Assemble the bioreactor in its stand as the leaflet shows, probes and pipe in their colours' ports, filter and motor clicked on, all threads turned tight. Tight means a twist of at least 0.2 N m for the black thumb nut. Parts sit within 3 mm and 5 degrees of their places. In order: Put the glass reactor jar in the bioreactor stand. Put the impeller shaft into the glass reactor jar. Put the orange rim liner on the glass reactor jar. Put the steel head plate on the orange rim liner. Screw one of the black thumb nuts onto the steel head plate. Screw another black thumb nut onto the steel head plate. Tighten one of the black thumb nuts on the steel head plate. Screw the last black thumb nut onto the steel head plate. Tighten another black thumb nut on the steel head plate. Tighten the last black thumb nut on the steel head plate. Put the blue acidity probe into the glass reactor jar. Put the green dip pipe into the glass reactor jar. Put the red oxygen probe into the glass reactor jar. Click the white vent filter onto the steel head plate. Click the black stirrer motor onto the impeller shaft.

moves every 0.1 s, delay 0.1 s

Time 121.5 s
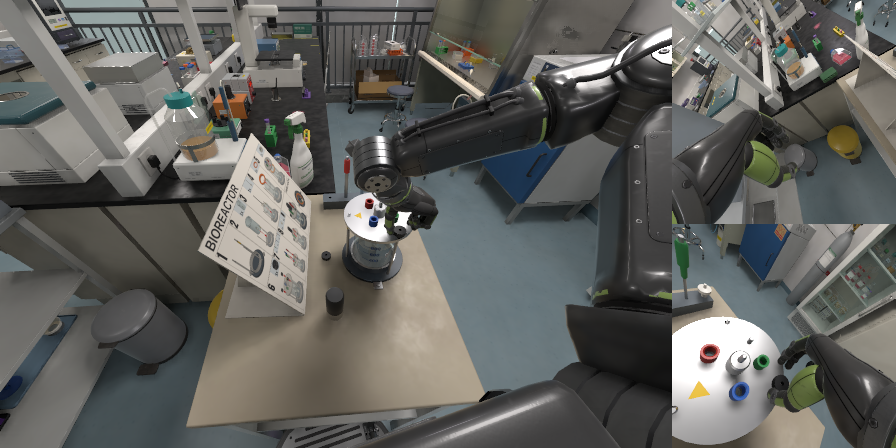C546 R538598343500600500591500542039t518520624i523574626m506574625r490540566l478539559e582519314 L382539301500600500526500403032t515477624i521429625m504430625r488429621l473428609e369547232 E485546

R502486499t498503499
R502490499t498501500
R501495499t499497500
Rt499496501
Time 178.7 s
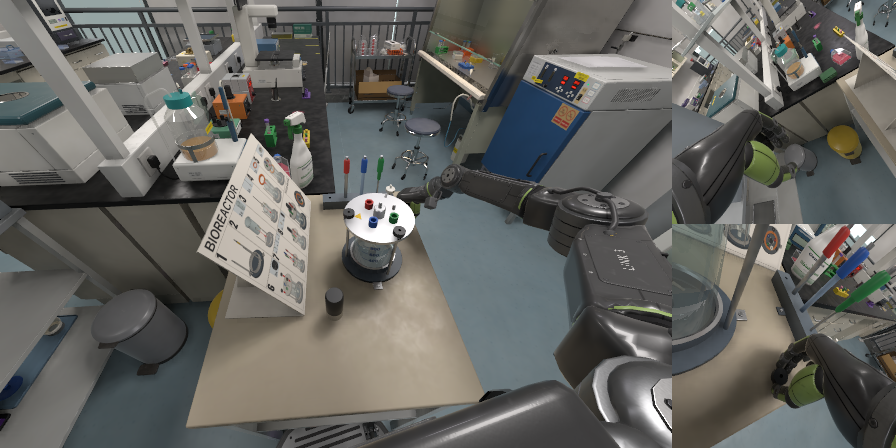C546 R557642393501600500423500564023t515527625i523566625m506563625r490540566l479539559e599567312 L382539301500600500526500403032t515477624i521429625m504430625r488429621l473428609e369547232 E485546

Rr500500497
Rt502515496i499492498m500494498r500500497l501500497
Rt502515495i499491497m500493497r500500497
Rt502516495r500500497l501501498
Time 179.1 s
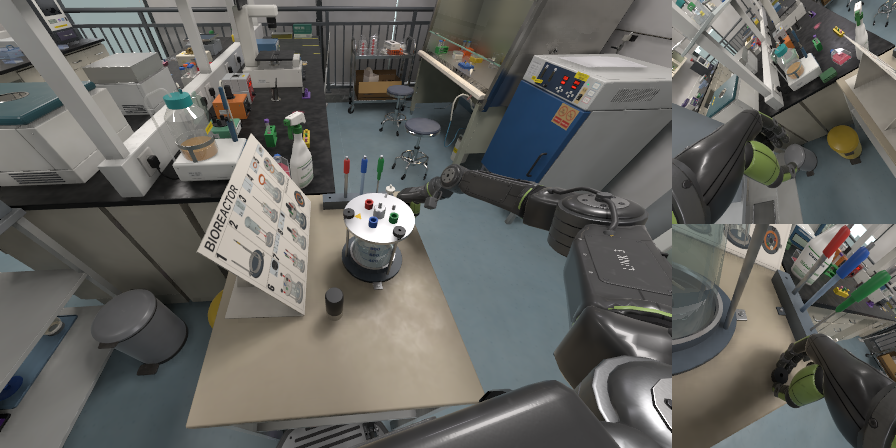C546 R557642393501600500423500564019t515530624i523565625m506564625r490540563l479539557e599567312 L382539301500600500526500403032t515477624i521429625m504430625r488429621l473428609e369547232 E485546

Ri499490497r500500497l500500498
Ri499490498r500500497l500500498
R500493499t501517495l500500498
R500483498m499492497r500501497l500501498
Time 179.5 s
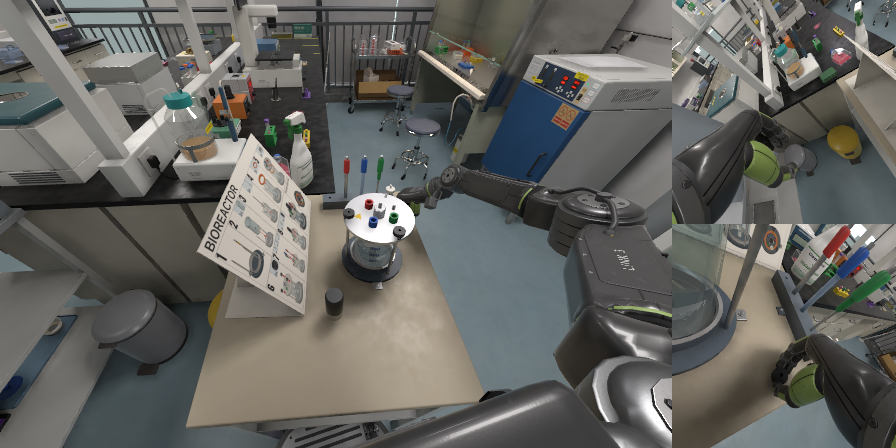C546 R557642393501600500423500564019t515530624i524565625m506564625r490540560l479540554e599567312 L382539301500600500526500403032t515477624i521429625m504430625r488429621l473428609e369547232 E485546

R498472496501502500500t502518494i498490497l500501498
R495464494500506500500
R491456491500510500500t502520494i498489497m500492497r499501499l500501499e513471493
R488450489500512499500t502521493i498488496m500491497l500501499
